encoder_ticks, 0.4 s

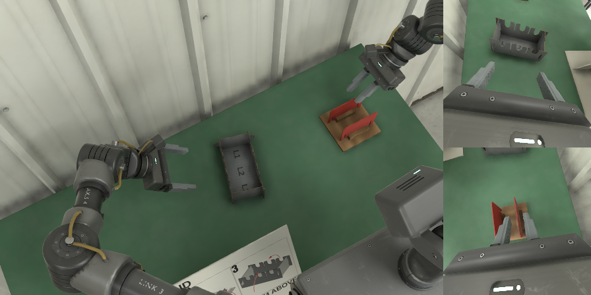R joints 90 55 -107 100 -44 26 -131, 511 -258 112, -1 64 -77, 100 2 0, 27. L joints 87 43 -109 82 -45 44 -146, 538 217 101, -20 -72 -67, -96 27 0, 90. Torso joints 782. Camera 14 324 1423, 37 -15 -92, -46 -88 -5
3072,2676,830,3182,1545,2340,557,27,3040,2540,811,2980,1540,2546,385,90,782

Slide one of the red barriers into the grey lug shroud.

3014,2642,821,3170,1598,2293,559,22,3040,2540,811,2980,1540,2546,385,90,782
